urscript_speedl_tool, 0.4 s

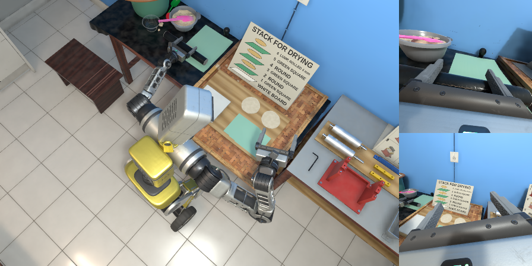R 346 1042 440, 40 7 92, 88 -31 -36, 110. L -16 1412 1176, 63 8 77, 77 0 -63, 100. Base. Camera 1471, 3 92 39, 100 -4 0

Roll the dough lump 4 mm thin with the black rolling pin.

speedl(in_tool([0.000, 0.000, 0.000, 0.00, 0.00, 0.00]), a=5) # right
rq_move(0) # right
speedl(in_tool([0.000, 0.001, 0.123, 0.01, -0.19, 0.00]), a=5) # left
rq_move(23) # left
set_base([0.000, 0.000, 0.000])
